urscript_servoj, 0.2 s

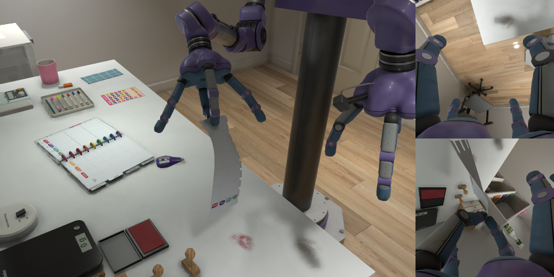R joints 39 -13 77 47 -91 -10, 810 -4 282, 54 54 -65, 47 44 76, 0, tips 0 -5 176, 116 0 177, 2 12 175, -126 0 173. L joints 70 6 38 117 141 -147, 776 372 307, -4 16 -99, 9 -98 -17, 195, tips 0 110 179, 110 0 179, 0 -110 179, -110 0 179. Camera 1451 392 726, -71 -45 -55, -54 84 -1
servoj([0.6733, -0.2260, 1.3356, 0.8180, -1.5824, -0.1786]) # right
rq_move(255) # right
set_thumb([0.000, -0.005, 0.176]) # right
set_index([0.116, 0.000, 0.177]) # right
set_middle([0.002, 0.012, 0.175]) # right
set_ring([-0.126, 0.000, 0.173]) # right
servoj([1.2183, 0.0998, 0.6634, 2.0503, 2.4545, -2.5695]) # left
rq_move(0) # left
set_thumb([0.000, 0.110, 0.179]) # left
set_index([0.110, 0.000, 0.179]) # left
set_middle([0.000, -0.110, 0.179]) # left
set_ring([-0.110, 0.000, 0.179]) # left

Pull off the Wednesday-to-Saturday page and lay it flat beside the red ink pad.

servoj([0.7099, -0.2582, 1.2522, 0.8092, -1.5399, -0.2406]) # right
set_thumb([0.000, 0.016, 0.161]) # right
set_middle([0.000, -0.017, 0.153]) # right
set_ring([-0.129, 0.000, 0.171]) # right
servoj([1.2179, 0.0999, 0.6644, 2.0508, 2.4552, -2.5700]) # left
